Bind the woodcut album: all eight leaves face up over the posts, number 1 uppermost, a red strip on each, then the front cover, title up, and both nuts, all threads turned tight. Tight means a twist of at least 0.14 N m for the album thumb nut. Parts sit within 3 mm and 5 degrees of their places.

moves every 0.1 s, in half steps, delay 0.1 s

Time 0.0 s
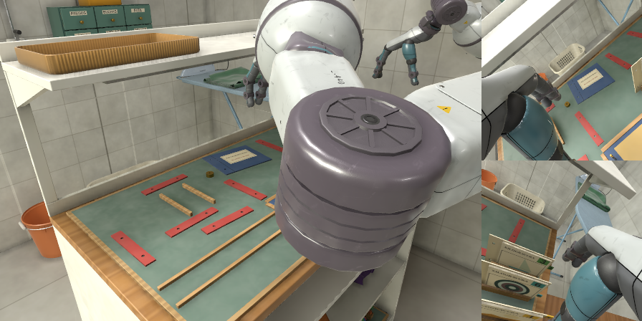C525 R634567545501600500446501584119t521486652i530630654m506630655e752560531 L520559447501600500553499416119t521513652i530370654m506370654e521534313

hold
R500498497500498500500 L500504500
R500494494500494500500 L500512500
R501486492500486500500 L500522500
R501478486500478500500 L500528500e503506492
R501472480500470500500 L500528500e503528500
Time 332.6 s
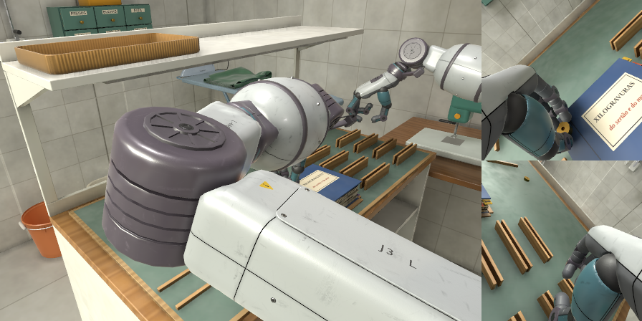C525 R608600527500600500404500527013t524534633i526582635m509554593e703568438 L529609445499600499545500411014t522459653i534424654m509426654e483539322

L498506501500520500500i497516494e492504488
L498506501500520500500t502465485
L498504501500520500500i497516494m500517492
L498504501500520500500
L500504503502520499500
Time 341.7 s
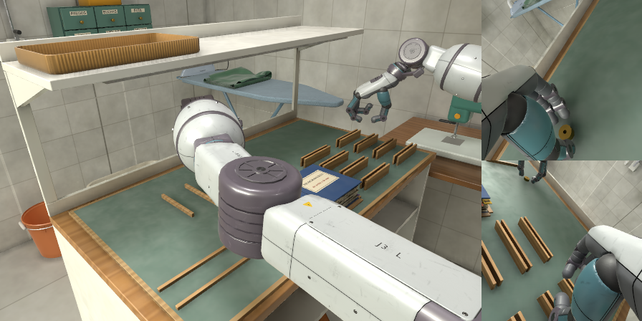C525 R608600527500600500404500527013t524534633i526582635m509554593e703568438 L478622492499600500506500400035t522470653i534415655m509414655e505569356

hold
hold
L500502500
L500504500
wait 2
Lt500497500i500505500m500504500
Lt500493500i500508500m500507500
Lt500490500i500511500m500510500
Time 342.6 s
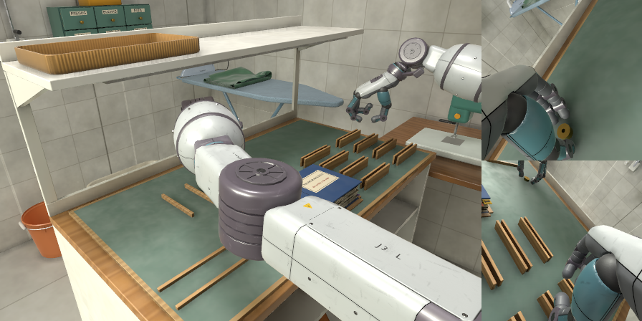C525 R608600527500600500404500527013t524534633i526582635m509554593e703568438 L479623492499600500506500400034t522469653i534416655m509415655e505569356

Lt500488500i500507500
Lt500495500i500506500m500505500
L498504501t500499499i499503499m500501499
Lt501495498i499505498m500502499
Lt501490497i499506498m500504498
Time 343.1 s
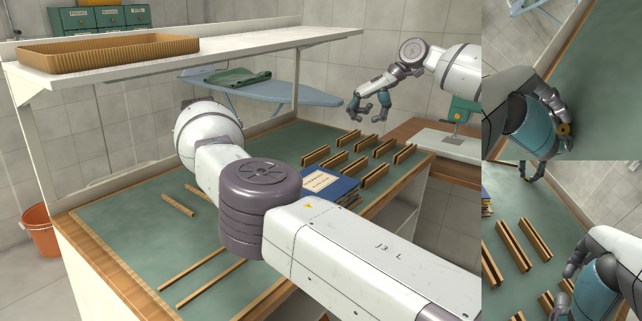C525 R608600527500600500404500527013t524534633i526582635m509554593e703568438 L479623492499600500506500400017t521462654i534425656m509425655e505569356

Lt501488497i499506498
Lt501488497i499507498m500504499
hold
hold
Lm500504498
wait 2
L500502500
L500498500
L500492500
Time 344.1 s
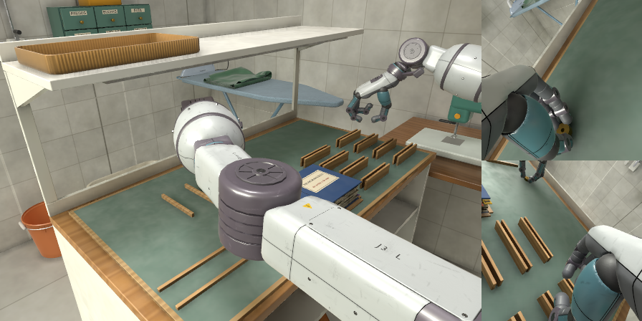C525 R608600527500600500404500527013t524534633i526582635m509554593e703568438 L479623492499600500506500400014t522461653i534427655m509426654e505569356

L502480499
L505466496e495472497
L514458488500498500500e480464477
L529458472
L544468453500496500500
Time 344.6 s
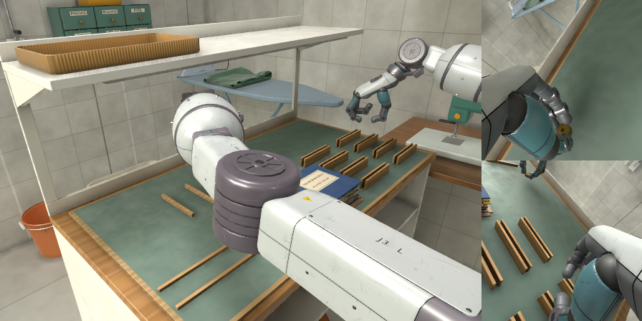C525 R608600527500600500404500527013t524534633i526582635m509554593e703568438 L480617491499600500507500400014t522461653i534427655m509426654e503564354

L562476438500492500500
L574482427500490500500e442446421
L579478423499492498500e453446425
L579474423499492498500e465448435
L579474423499492498500e473450441
